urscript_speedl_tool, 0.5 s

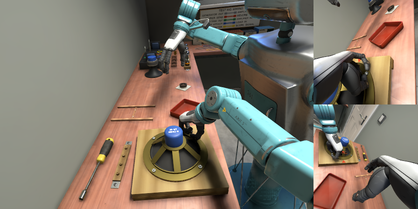R 49 247 674, 0 100 0, -77 0 -64, 81, tips 15 -1 124, 21 94 126, 4 95 126. L 82 434 458, 0 100 0, 72 0 -69, 0, tips 10 -38 105, 28 -56 108, 6 -44 75. Base. Camera 1310, -5 53 85, 100 10 0

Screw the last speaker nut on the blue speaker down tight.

speedl(in_tool([0.000, 0.000, 0.000, 0.00, 0.00, 0.00]), a=5) # right
rq_move(40) # right
set_thumb([0.000, 0.000, 0.000]) # right
set_index([0.000, 0.000, 0.000]) # right
set_middle([0.000, 0.000, 0.000]) # right
speedl(in_tool([0.000, 0.000, 0.000, 0.00, 0.00, 0.00]), a=5) # left
rq_move(245) # left
set_thumb([0.023, 0.006, -0.001]) # left
set_index([-0.021, -0.005, -0.001]) # left
set_middle([0.000, 0.000, 0.000]) # left
set_base([0.000, 0.000, 0.000])
